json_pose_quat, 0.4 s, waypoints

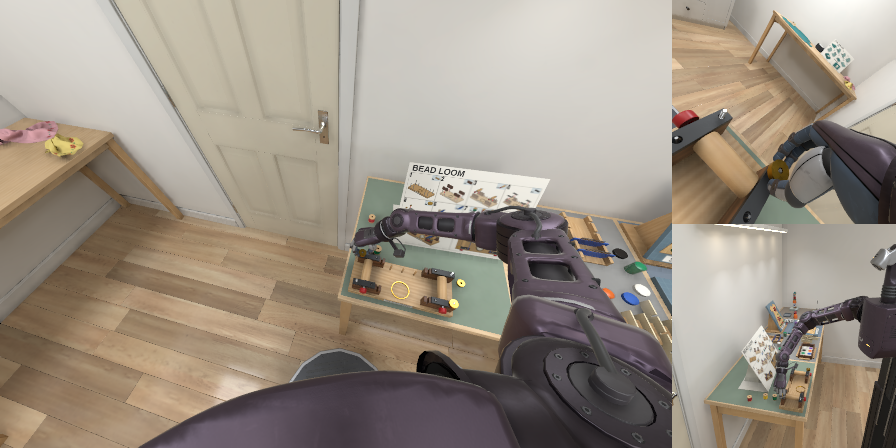R 455 -149 85, -1 -2 -100, 27 96 -2, 17, tips 12 24 104, 21 54 105, 6 54 104, -8 33 53, -18 33 47. Base. Head -8 55. Camera 123 -13 747, 57 -8 -82, -14 -99 0
{"arm": {"position": [0.455, -0.149, 0.085], "rotation": [0.004, -0.134, -0.991, 0.008], "gripper": 0.017, "thumb": [0.012, 0.024, 0.104], "index": [0.021, 0.054, 0.105], "middle": [0.006, 0.054, 0.104], "ring": [-0.008, 0.033, 0.053], "little": [-0.018, 0.033, 0.047]}, "base": [0.000, 0.000, 0.000], "head": [-0.141, 0.959]}

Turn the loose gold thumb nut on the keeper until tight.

{"arm": {"position": [0.455, -0.148, 0.086], "rotation": [0.005, -0.301, -0.954, 0.005], "gripper": 0.002, "thumb": [0.016, 0.043, 0.097], "index": [0.018, 0.043, 0.101], "middle": [0.005, 0.044, 0.101], "ring": [-0.008, 0.033, 0.050], "little": [-0.017, 0.034, 0.045]}, "head": [-0.143, 0.958]}
